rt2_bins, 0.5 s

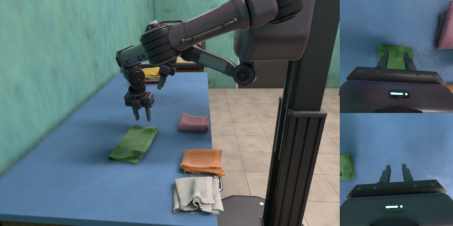R 458 -303 894, 37 -5 -93, -13 -99 0, 32. L 501 -59 830, -3 -24 -97, -99 13 0, 42. Base. Camera 250 903 1285, 13 -90 -41, -99 -12 -4

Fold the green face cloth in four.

0 128 128 128 128 128 128 182 127 127 105 128 128 124 149 128 128 128
